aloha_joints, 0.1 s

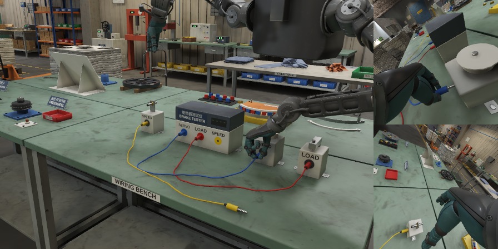R joints -4 122 1 126 -85 96 -28, 363 -460 391, 8 3 -100, -42 -91 -6, 96, tips 15 -12 123, 21 106 124, 4 106 125, -13 107 122. L joints 35 58 -85 124 45 -36 2, 288 92 58, -7 -2 -100, -35 94 0, 8, tips 14 -35 125, 23 -59 126, 6 -57 125, -11 -43 56. Torso joints 463. Base. Camera 1196 766 536, -61 -72 -32, -77 64 1
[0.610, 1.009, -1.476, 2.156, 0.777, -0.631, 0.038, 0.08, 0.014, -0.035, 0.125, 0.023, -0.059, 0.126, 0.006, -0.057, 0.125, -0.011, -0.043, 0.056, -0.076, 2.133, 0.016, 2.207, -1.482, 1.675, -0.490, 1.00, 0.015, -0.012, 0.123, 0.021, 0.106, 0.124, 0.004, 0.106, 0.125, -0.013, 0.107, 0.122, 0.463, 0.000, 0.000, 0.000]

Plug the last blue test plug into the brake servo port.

[0.578, 1.012, -1.473, 2.182, 0.722, -0.639, 0.074, 0.00, 0.017, -0.058, 0.115, 0.021, -0.045, 0.121, 0.005, -0.047, 0.120, -0.011, -0.043, 0.056, -0.072, 2.133, 0.011, 2.210, -1.483, 1.676, -0.489, 1.00, 0.015, -0.012, 0.123, 0.021, 0.106, 0.124, 0.004, 0.106, 0.125, -0.013, 0.107, 0.122, 0.463, 0.000, 0.000, 0.000]
